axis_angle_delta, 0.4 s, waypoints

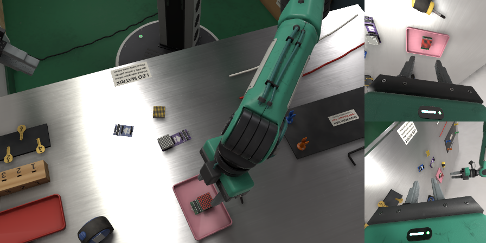R 694 -56 186, -14 80 -58, -10 57 81, 30. L 802 415 118, 19 -18 -96, 71 70 1, 50. Camera 1023 431 811, -44 -16 -88, -35 94 0

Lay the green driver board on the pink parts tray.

done
